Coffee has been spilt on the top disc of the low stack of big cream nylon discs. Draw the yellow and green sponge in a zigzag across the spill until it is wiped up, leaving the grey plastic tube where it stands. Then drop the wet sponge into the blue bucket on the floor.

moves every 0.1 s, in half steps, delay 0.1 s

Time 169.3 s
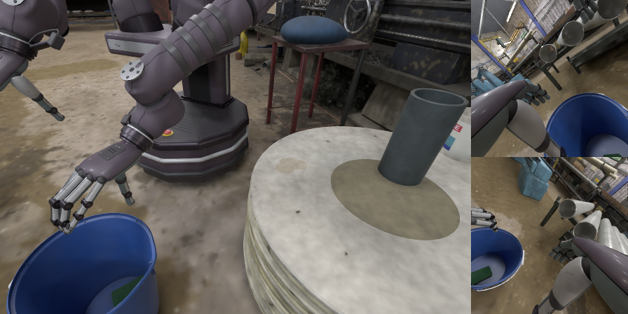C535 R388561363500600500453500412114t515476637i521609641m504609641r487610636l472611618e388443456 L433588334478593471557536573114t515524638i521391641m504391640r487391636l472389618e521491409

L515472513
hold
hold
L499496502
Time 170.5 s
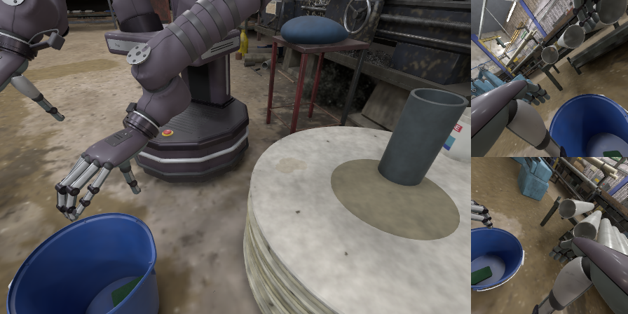C535 R388561363500600500453500412114t515476637i521609641m504609641r487610636l472611618e388443456 L435585335478593471557536573114t515525637i521391641m504391640r487390636l472389618e523487410

hold
hold
hold
hold
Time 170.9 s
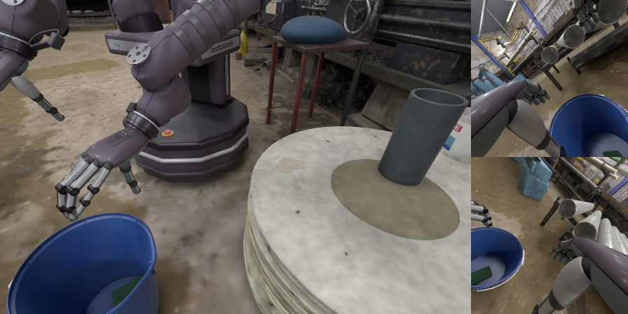C535 R388561363500600500453500412114t515476637i521609641m504609641r487610636l472611618e388443456 L435585335478593471557536573114t515525637i521391641m504391640r487390636l472389618e523487410

hold
hold
hold
hold
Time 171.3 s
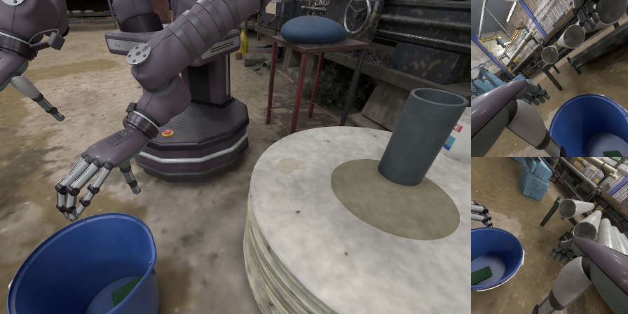C535 R388561363500600500453500412114t515476637i521609641m504609641r487610636l472611618e388443456 L435585335478593471557536573114t515525637i521391641m504391640r487390636l472389618e523487410

hold
hold
hold
hold
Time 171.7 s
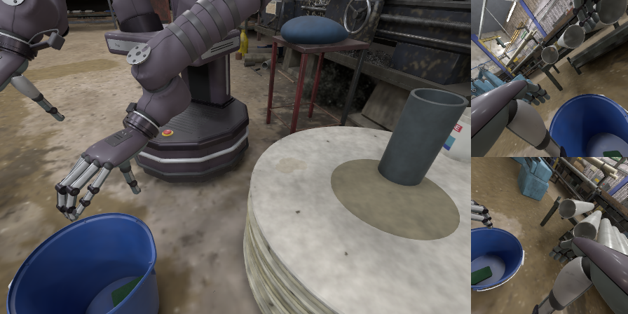C535 R388561363500600500453500412114t515476637i521609641m504609641r487610636l472611618e388443456 L435585335478593471557536573114t515525637i521391641m504391640r487390636l472389618e523487410

hold
hold
hold
hold
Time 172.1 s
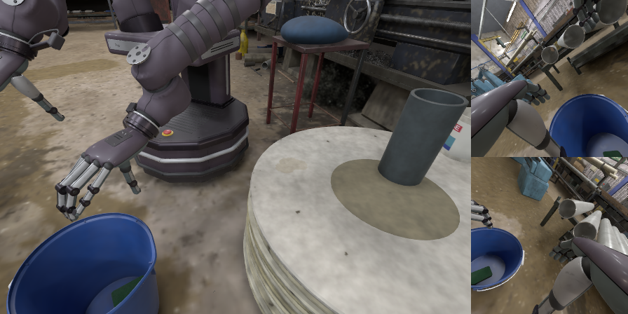C535 R388561363500600500453500412114t515476637i521609641m504609641r487610636l472611618e388443456 L435585335478593471557536573114t515525637i521391641m504391640r487390636l472389618e523487410

done
